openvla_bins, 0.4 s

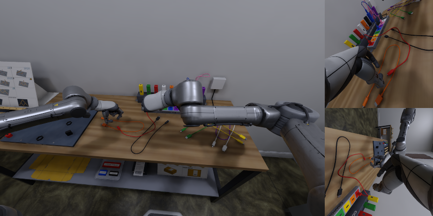R -55 -8 557, -20 1 98, -96 18 -20, 14, tips 15 29 134, 16 72 135, 7 47 80, -11 43 71. L -267 68 666, 0 74 67, -78 42 -47, 10, tips 17 -32 122, 18 -70 123, 7 -47 80, -11 -43 71. Base. Head 4 42. Camera 557, 0 -74 -67

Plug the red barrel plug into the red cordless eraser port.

128 128 128 128 128 128 34 128 128 128 128 128 128 128 128 128 128 128 128 125 134 137 129 128 130 24 128 128 128 128 128 128 128 128 128 128 128 128 128 128 128 128 128
